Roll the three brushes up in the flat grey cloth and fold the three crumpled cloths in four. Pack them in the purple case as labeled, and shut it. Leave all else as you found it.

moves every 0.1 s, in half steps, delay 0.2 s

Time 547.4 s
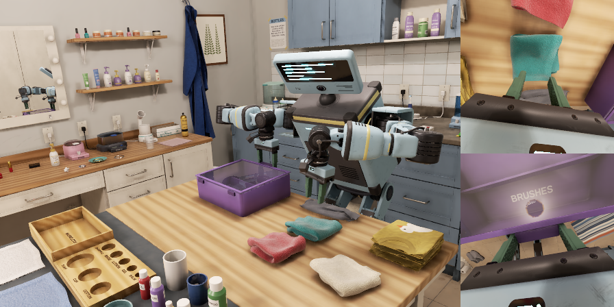C516 R538632642500600500437500578080e493579705 L566629534494599508445489583045e646582517

hold
R498502499
hold
hold
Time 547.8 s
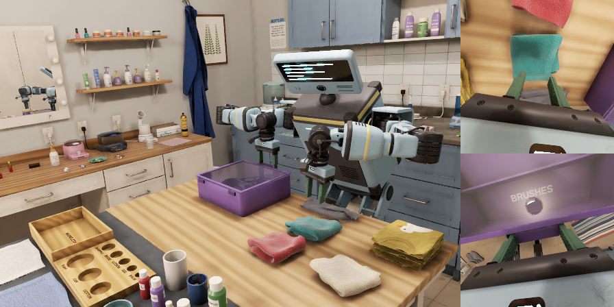C516 R538633642499600499437500578080e493580705 L567629534493599508445489583045e646582517

hold
L499500504500506503497
L499500512499516504500
L499502517498524506500
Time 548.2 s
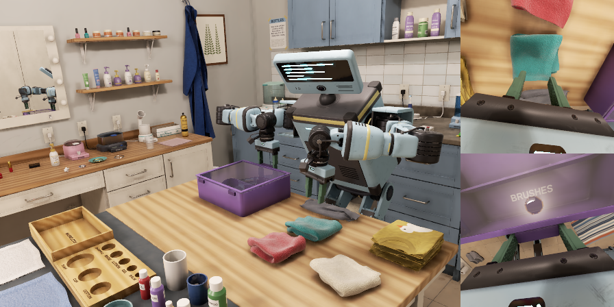C516 R538633642499600499437500578080e493580705 L566629534493599509445489583045e646582517

L498502522498530509495
L499500524500532510500
L499500524500534510497
L499500524500534510500
